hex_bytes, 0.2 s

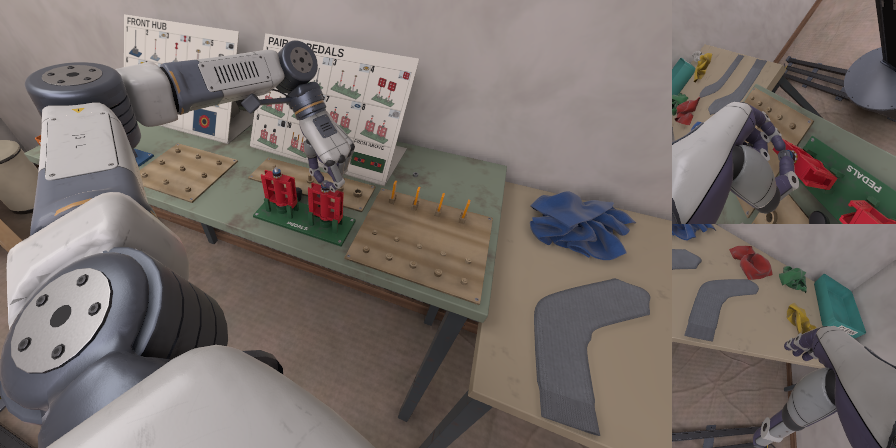R 574 281 -151, 0 100 0, 74 0 68, 96, tips 15 -12 123, 21 106 124, 4 106 125, -13 107 122, -28 104 102. L -20 423 520, 0 100 0, -65 0 76, 2, tips 20 -36 106, 18 -61 108, 6 -45 63, -10 -43 56, -22 -42 51. Base. Head 47 46. Camera 536, 0 72 70, 100 0 0

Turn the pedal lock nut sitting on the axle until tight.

8008008008008008000008008008008008008008008008008008008008008008007F87F780C80E7FB8E4FFF800800800800800800800800800800800800800800800800800800800800
